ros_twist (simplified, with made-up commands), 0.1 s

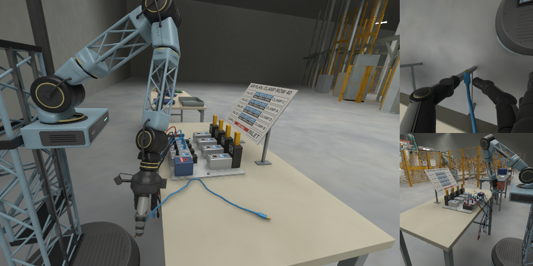R 366 -341 821, -15 -37 -91, 4 92 -38, 26, tips 0 -26 176, 30 125 156, 0 23 178, -30 124 157. Base. Camera 417 -839 1309, 24 92 -32, 97 -23 5

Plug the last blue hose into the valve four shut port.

twist: {linear: {x: 0.009, y: -0.003, z: -0.031}, angular: {x: 0.00, y: 0.00, z: 0.00}}
gripper: {position: 0.026}
thumb: {thumb_x: 0.000, thumb_y: 0.000, thumb_z: 0.000}
index: {index_x: 0.000, index_y: 0.000, index_z: 0.000}
middle: {middle_x: 0.000, middle_y: 0.000, middle_z: 0.000}
ring: {ring_x: 0.000, ring_y: 0.000, ring_z: 0.000}
cmd_vel: {linear: {x: 0.000, y: 0.000}, angular: {z: 0.00}}
